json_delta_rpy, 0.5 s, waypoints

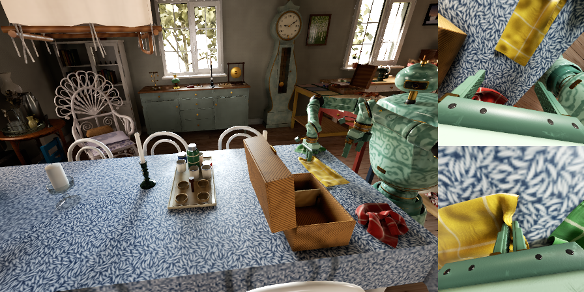R 514 -166 13, 1 4 -100, 5 -100 -4, 8. L 468 110 205, 4 -8 -100, -90 -43 0, 100. Base. Camera 1156 922 683, -6 -90 -44, -100 9 -3

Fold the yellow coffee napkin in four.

{"right": {"position": {"x": -0.1, "y": 1.5, "z": 18.9}, "rotation": {"roll": -1.8, "pitch": 0.3, "yaw": 0.2}, "grip": 0.04}, "left": {"position": {"x": 0.2, "y": -0.2, "z": 0.0}}, "base": {"forward": 0.0, "left": 0.1, "turn_left": 0.0}}
